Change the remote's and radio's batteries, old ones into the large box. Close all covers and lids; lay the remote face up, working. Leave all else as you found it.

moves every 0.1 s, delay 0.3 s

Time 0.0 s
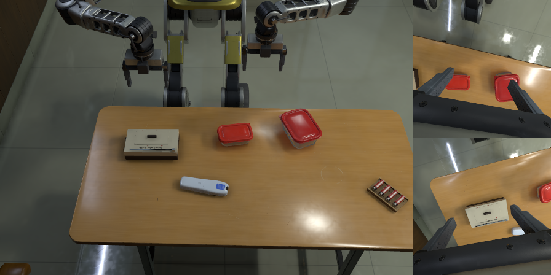C550 R449753519500600500600500496110e390707560 L543755538500600500600500496110e608708569

hold
R503495501498497500500 L502494497498503500500
R508486503494491500500 L506485491494508501500
R516474505490485499500 L511472485490513502500
R523463507488481498500 L515461479488516502500
R527457508487478498500 L516455476487518503500
R528455509486478497500 L516454475487519504500
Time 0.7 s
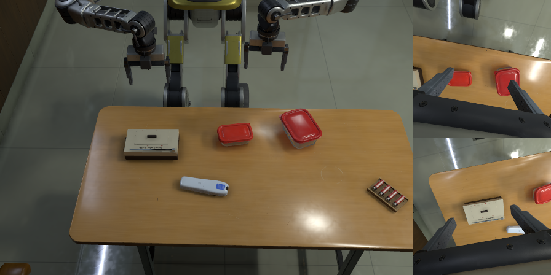C550 R451749520500600494600500505110e390706560 L545750535499600494599501488110e609706570

R524461509488480496500 L514460479488517504500
R518471507491484496500 L510469484490514504500
R511484503494490497500 L505481490494509503500
R505494501 L502493496
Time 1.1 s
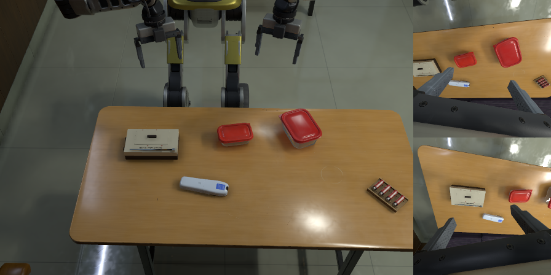C550 R463731523510596475593500537110e391700558 L552731525489596476592501462110e614699576

R501499500500499499500 L500499499499501500500
hold
hold
R500503500 L500503500
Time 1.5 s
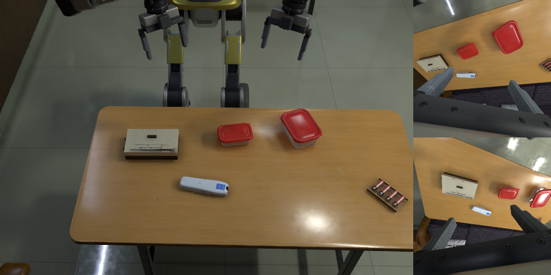C550 R467724525516594470588500548110e392698557 L554724522483594470588500452110e616697580

R500508500e499505500 L500508501e500506501
R500515500e499512500 L500515501e500514500
R499521499e500520500 L500521500e500521499
R500525499e500525500 L500525499e500524500
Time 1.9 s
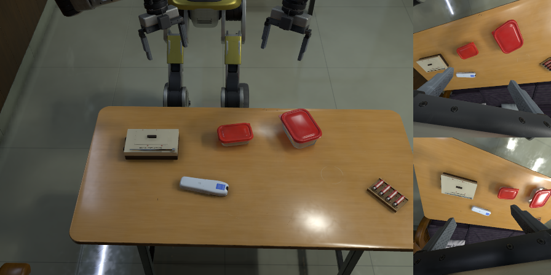C550 R467725525517594470587500548110e392698558 L554725521483594470587500451110e616697580

R500529500e500527501 L500529500e500525501
R500524501e500522501 L500525500e500521501
R500518500e500517500 L500518500e500517500
R500518500e500518500 L500518500e500518500
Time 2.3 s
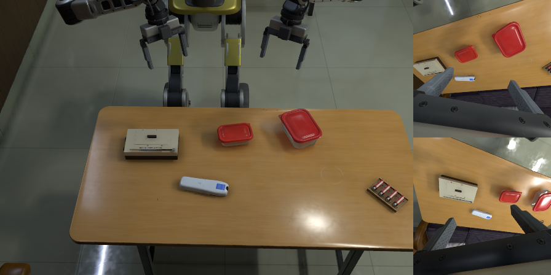C550 R467735525517594470588500548110e391706558 L554735522483594470587500452110e617705580

R500519500e500519500 L500518500e500519500
R500517500e500517500 L500517500e500518500
R500516500e500516500 L500516500e500517500
R500515500e500516500 L500516500e500515500
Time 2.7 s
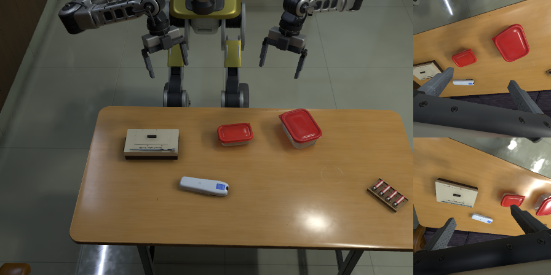C550 R467745525517594470588500548110e391715558 L554744522483594470587500452110e617714581

R500515500e500515500 L500515500e500515500
R500514500e500515499 L500514500e500515499
R500510500e501513499 L500510500e499515498
hold
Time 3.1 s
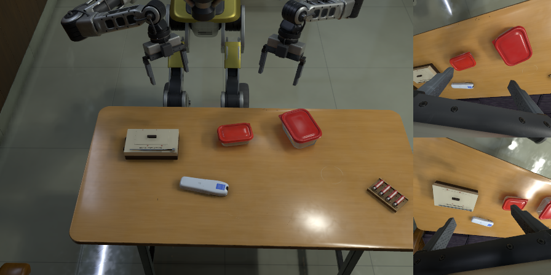C550 R467752525517594470587500548110e391724558 L554752522483594470587500451110e617723581

R500500500
hold
hold
hold
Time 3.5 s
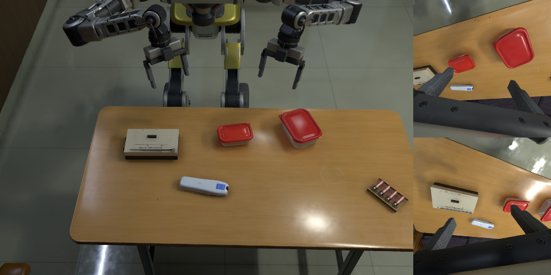C550 R467755525517594470588500548110e391727558 L554754522483594470587500452110e617727580

B499500502
B497500509
B494500520
R501500500 L501500500 B490500532
L501500501 B487499543
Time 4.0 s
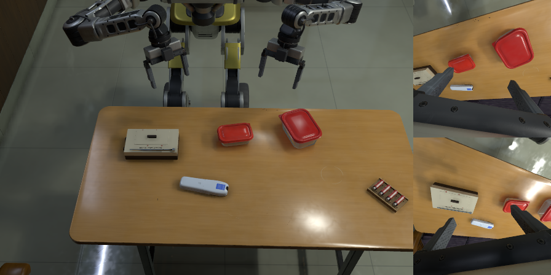C550 R468755525517594470587500549110e392727557 L555755523484594470588500452110e617727582

L501500501500499500500 B484499553
B481499561
B479499568
R501500500 B478499573
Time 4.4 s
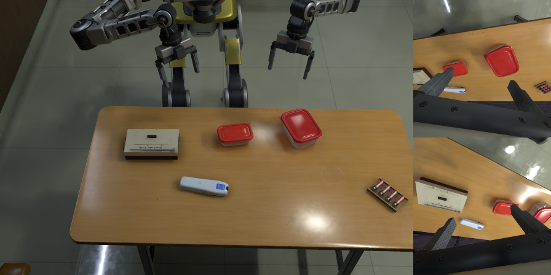C550 R478755527520594472582500558110e398727553 L565755534487594468592500462110e620727596

B477498576
B476498577
L500500501 B477498576
B478499574
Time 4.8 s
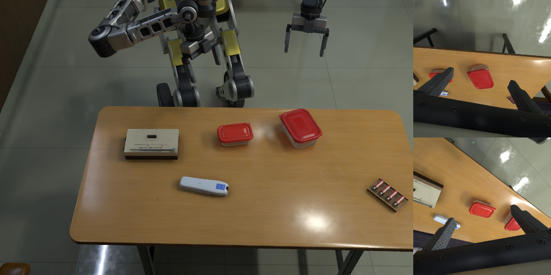C550 R499755535525594477567500574110e415727543 L583755561494594466599500483110e623727631

L500500500 B479499569
B481499562
B484499554
R499500500 L500500499 B486499545
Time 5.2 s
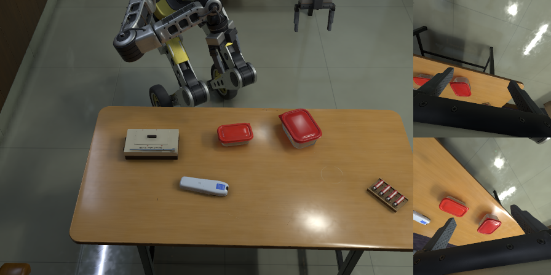C550 R519755549530594484549500587110e435727538 L595755593502594466600500506110e618727672

B489499535
B493500523
R500500499 L500500499 B497500511
R499500499 L500500498
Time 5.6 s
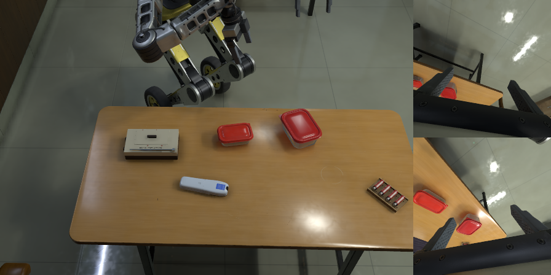C550 R530755561532594488535500594110e451727536 L598755616507594466598500521110e608727699

hold
L500501500
hold
hold
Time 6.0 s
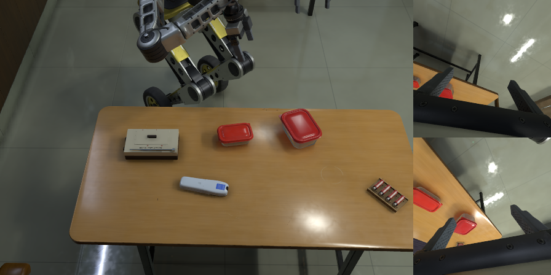C550 R532755563532594489532500595110e454727536 L598754620508594467597500524110e605727705

hold
B505500505
B518500518
B533501533
L501501500 B546502546
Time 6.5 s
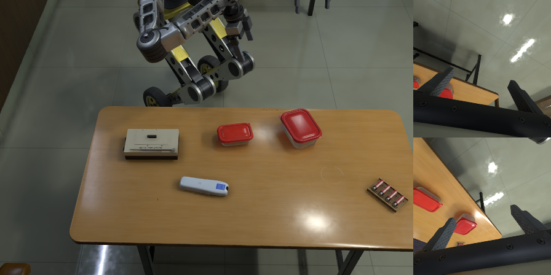C550 R532755563533594489531500595110e455727536 L599755620509594467597500525110e605727705

R501500500 B554503555
B557503558
R501500501 B555503556
B548502550
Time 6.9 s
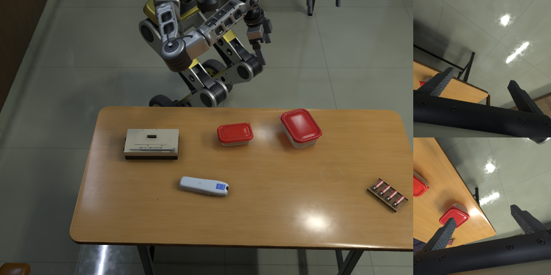C550 R552755557534594493521500598110e473727525 L613755621512594468594500535110e608727707

B538501539
B524501525
R499500499 B509501509
L499499500 B501500494
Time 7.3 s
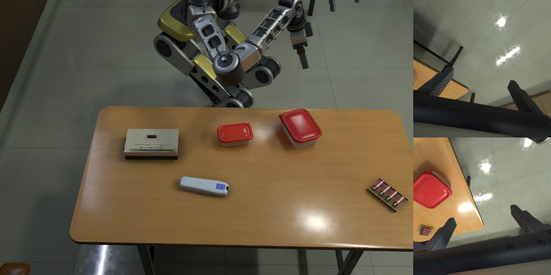C550 R584755554534594499505500600110e513727508 L633755627517594470587500550110e615727710

B501500482
B505500472
R499500500 L501500499 B508500463
R499500499 B510499453
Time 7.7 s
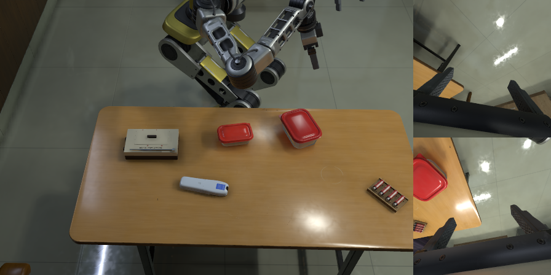C550 R588755552534594499504500600110e521727505 L636755625517594470587500550110e619727709

L500500499 B512499444
B513499437
B514499432
B515499427
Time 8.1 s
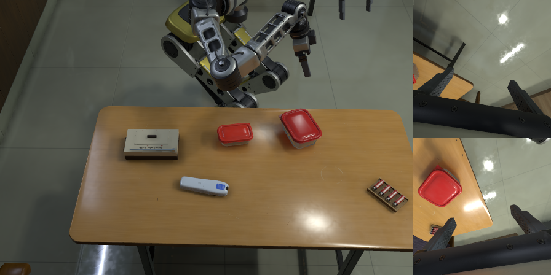C550 R581755542534594495516500599110e511727503 L638755609514594468592500540110e628727697

B516499423
R499500500 L500500499 B516499421
B516499422
B516499424
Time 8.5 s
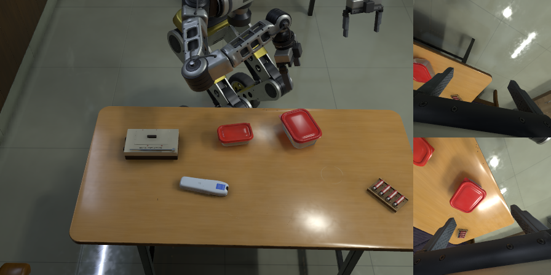C550 R566755526532594488536500593110e490727503 L636755579507594466598500519110e645727668

B515499426
B514499430
L500500501 B512499437
R501500500 B511499444
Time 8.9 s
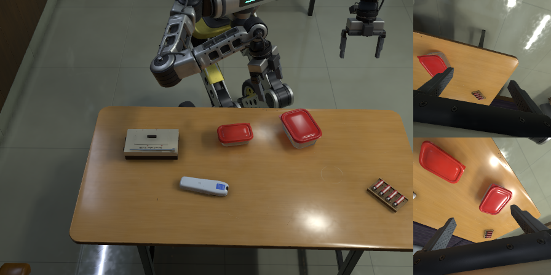C550 R543755511528594480560500580110e461727510 L625755544498594466600500493110e657727623

B510500452
B508500462
B506500472
B503500482
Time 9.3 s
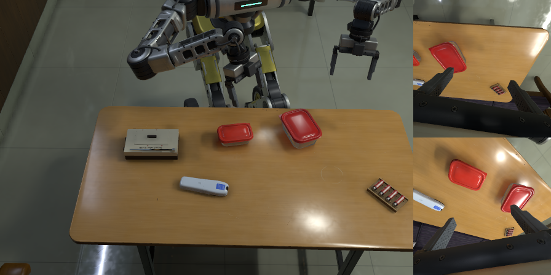C550 R528755505524594476572500570110e448727516 L614755525492594467597500477110e659727601

R501500500 L501500501
hold
hold
hold
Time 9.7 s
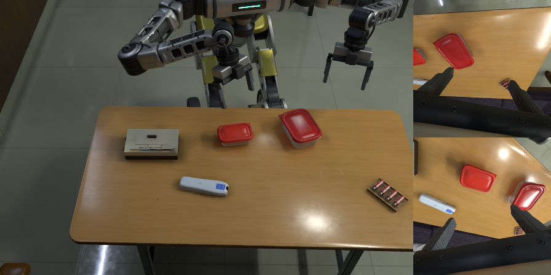C550 R521755504522594474577500564110e441727522 L607755517490594467595500470110e658727586

R489505499503504502500 L496503499501509500500
R475511498506509505500 L492506499502520499500
R461518496509512506500 L486511498502533498500
R452521495511514507500 L482515497503542498500
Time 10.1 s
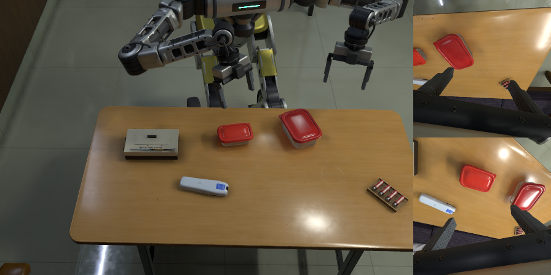C550 R521755504522594474577500564110e441727522 L608755517489594467595500468110e658727587

R447523495513515507500 L478518496503546498500
R449523495512515506500 L477519496502548497500
R458519496511513505500 L476521496501548496500
R471513498509510504500 L476522495501548496500e483510469
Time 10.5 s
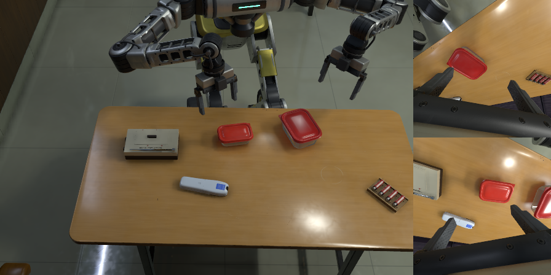C550 R503763502509599485588499548110e433729527 L601760516478595480566500425110e656729582

R485506499505506503500 L477522494500548496500e480508468
R495502500 L478521494499547496500e479508470
L479521494498547496500e478507472
L480520494498548497500
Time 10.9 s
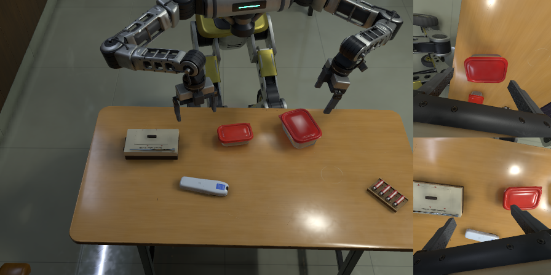C550 R487770500501600500595499531110e425731534 L591770514476597500499500400110e650735569

L481518494497548497500
L484516494497545498500
L488512495497536499500
L493508497498525499500
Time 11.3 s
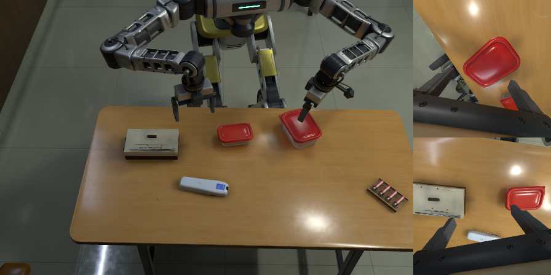C550 R486770500500600500595500531110e424731534 L581779511486598512433500426110e640738556

L497503499499513499500
L499501500499504500500
L500500500
hold
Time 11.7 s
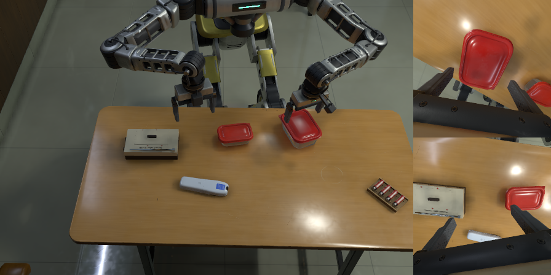C550 R486770500500600500595500531110e424731534 L577783509496599514406500467110e633739549

L500500501500500500500
L498504505
L497509510
L497514514
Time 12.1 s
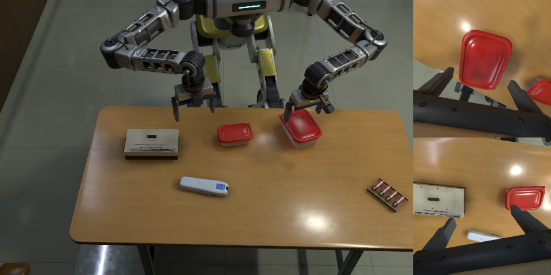C550 R486770500500600500595500531110e424731534 L577783509495599513406500467110e633739550

L496518516
L497519511
L499517505
L500512501
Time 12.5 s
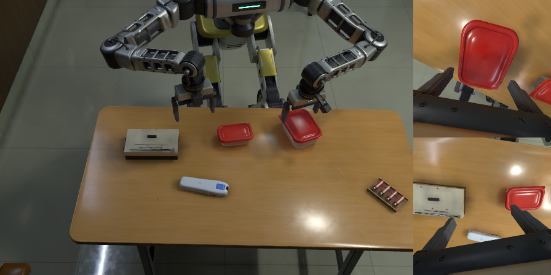C550 R486770500500600500595500531110e424731534 L576788514495599513406500467110e634741551

L500506500
L500503500
L500501500
hold
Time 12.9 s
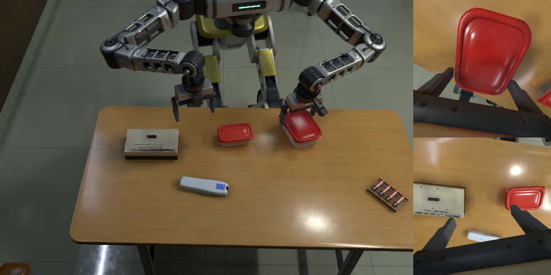C550 R486770500500600500595500531110e424731534 L575794516495599513406500467110e634745553

L500500500500500500491
hold
hold
hold
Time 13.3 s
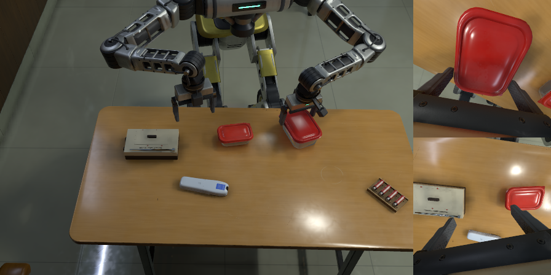C550 R486770500500600500595500531110e424731534 L575795516495599513406500467108e634745553

hold
L500500500500500500490
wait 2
R507503497505509501500 L500496500
R516507494512519502500e520500482 L499492499500499500500
R528512489519530501500e532496474 L498487493500495500500
R539515484523538500500e541502472 L497483484500488500500
R546517481524540497500 L495485470500475500500
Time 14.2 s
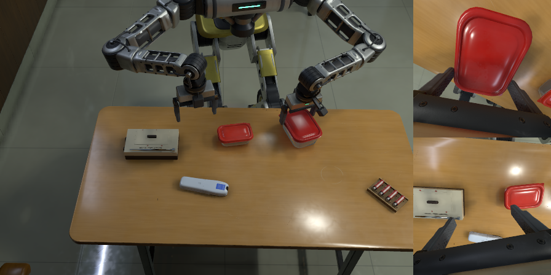C550 R488771500499600506598499522110e426732533 L575794516495599513406500467108e634745553

R550518480523539493500 L493489458500464500500
R552517477521538490500 L491493451500461500500e478492481
R552517475518537487500 L491498449499461499500
R553517474516537484500 L492502449499460499500
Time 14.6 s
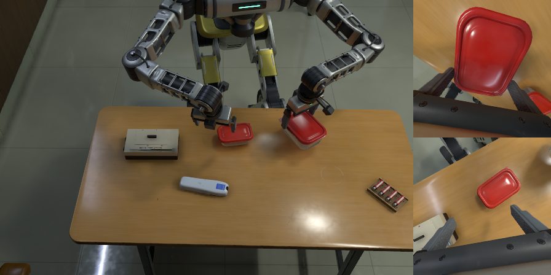C550 R506778493513592537594500467110e443733521 L573787507492599512418500442108e632743550

R553516472514539481500 L492506450499460500500
R552515470512541478500 L493511454499463500500
R547514470509541476500 L494514461499468499500
R537517476505534480500 L497514476499480499500
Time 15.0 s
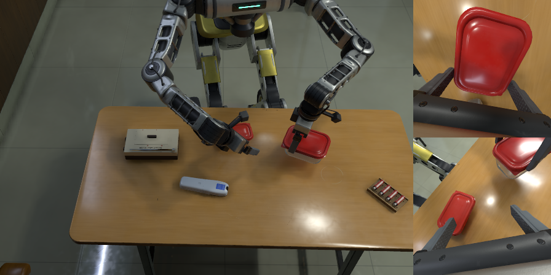C550 R529785482554573542561500421110e457743518 L570787485487599506466501406108e620740541

R527520484502524486500 L499511489499491500500
R520524492500513492500 L500509496
R517527497 L500506499
R519523500 L500503500
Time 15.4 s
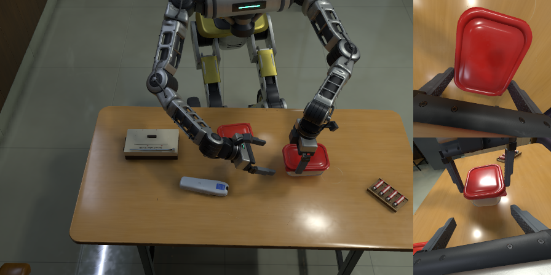C550 R548792471587548511512501401110e460757524 L568792471486599500504501400108e608740536

R523515501
R525508501
R525503501
R520501501
